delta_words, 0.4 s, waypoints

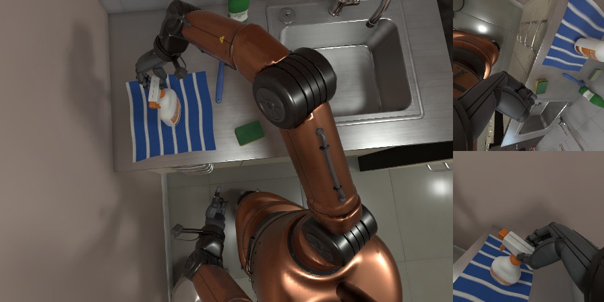R -188 707 275, -1 93 -36, -100 1 4, 18, tips 11 23 104, 16 53 105, 2 53 105, -11 53 103. L -17 779 4, 25 7 96, 2 -100 7, 0, tips 18 -37 68, 15 -40 104, 5 -37 63, -8 -34 55. Camera 998, 0 99 14, 100 0 0

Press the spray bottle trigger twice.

R left 14 down 28 away 9 tipaway 0 close 15t503539479i501476489m502488494r501491497 L right 1 up 1 tipaway 0t500500500i500500501m500501500r500500500
